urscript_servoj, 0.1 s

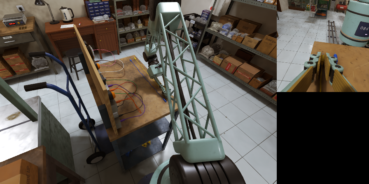R joints 22 63 89 -19 87 -10, 532 -319 875, -87 1 -49, 1 100 0, 10. Torso joints 155. Camera 51 173 1585, 61 -31 -73, -46 -89 0
servoj([0.3851, 1.1026, 1.5541, -0.3247, 1.5154, -0.1719])
rq_move(240)
set_torso([0.155])

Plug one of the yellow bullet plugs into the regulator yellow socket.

servoj([0.3850, 1.0832, 1.5639, -0.3250, 1.5158, -0.1711])
rq_move(255)
